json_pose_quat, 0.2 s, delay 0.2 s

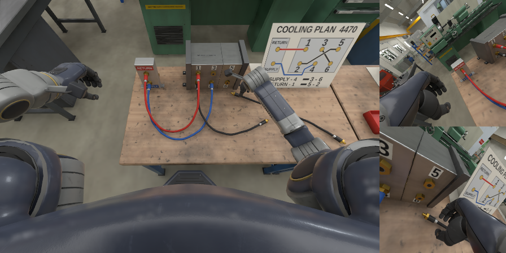R 548 -265 930, 0 0 -100, 89 -45 0, 26, tips 15 27 124, 21 67 126, 4 68 125, -13 68 121, -28 70 110. L 383 300 1154, 20 0 -98, -98 -1 -20, 26, tips 15 -26 124, 21 -67 125, 4 -67 125, -13 -68 121, -27 -70 109. Base. Head 0 66. Camera 92 1 1521, 41 0 -91, 0 -100 0
{"right": {"position": [0.548, -0.265, 0.930], "rotation": [0.000, -0.851, -0.524, 0.002], "gripper": 0.026, "thumb": [0.015, 0.027, 0.124], "index": [0.021, 0.067, 0.126], "middle": [0.004, 0.068, 0.125], "ring": [-0.013, 0.068, 0.121], "little": [-0.028, 0.070, 0.110]}, "left": {"position": [0.383, 0.300, 1.154], "rotation": [0.071, -0.706, 0.701, -0.073], "gripper": 0.026, "thumb": [0.015, -0.026, 0.124], "index": [0.021, -0.067, 0.125], "middle": [0.004, -0.067, 0.125], "ring": [-0.013, -0.068, 0.121], "little": [-0.027, -0.070, 0.109]}, "base": [0.000, 0.000, 0.000], "head": [0.000, 1.150]}

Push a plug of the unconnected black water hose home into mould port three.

{"right": {"position": [0.569, -0.269, 0.896], "rotation": [0.001, -0.870, -0.493, -0.002], "index": [0.021, 0.068, 0.125], "ring": [-0.012, 0.068, 0.121], "little": [-0.028, 0.070, 0.109]}, "left": {"ring": [-0.012, -0.068, 0.121]}, "head": [0.001, 1.149]}
